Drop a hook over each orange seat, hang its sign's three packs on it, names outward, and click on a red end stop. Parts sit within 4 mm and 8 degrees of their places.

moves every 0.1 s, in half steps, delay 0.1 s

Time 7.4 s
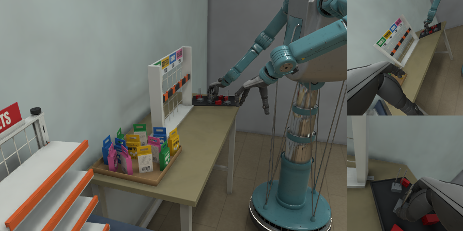C524 R555670693468594487451496587011t515529624i516566625m506543572e634581700 L571606499500600500567500425096t515512623i521394624m504394625e646524469

Rt500502500i500498500
Rt501507498i501492498m500500498
Rt501512497i501489497m500500497
Rm500500497
Rt500511497i501488497m500500497
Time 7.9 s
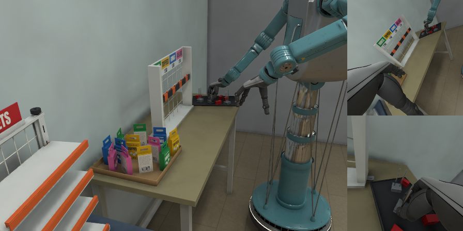C524 R555670693468594487451496587009t516530624i516565625m506544572e634581700 L571606499500600500567500425096t515512623i521394624m504394625e646524469

Ri502488497m500500497
Rt501511497m500500497
Rm500500497
hold
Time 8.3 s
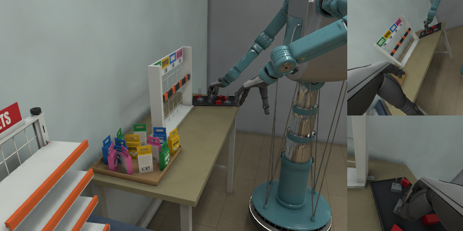C524 R555670693468594487451496587009t515530624i516565625m507544568e634581700 L571606499500600500567500425096t515512623i521394624m504394625e646524469

R500488500m500500497
R500470500
R500444500502498500500
R500424498504496498500i500498500m500501498
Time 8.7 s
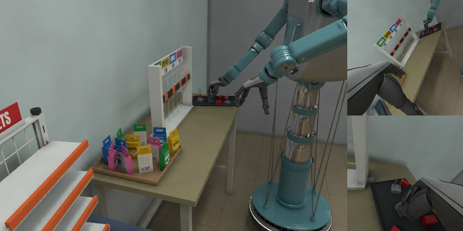C524 R554667693468594487451496587000t516538622i517556623m507544565e635580702 L571606499500600500567500425096t515512623i521394624m504394625e646524469

R499416494512490499500t499500501i499501501e502468544
R497420486522482500500t499501500i499500500e495470534
R496432476528478498500t500503499i500497499m500501499
R495444467530476499500t499495502i499505502m499499511
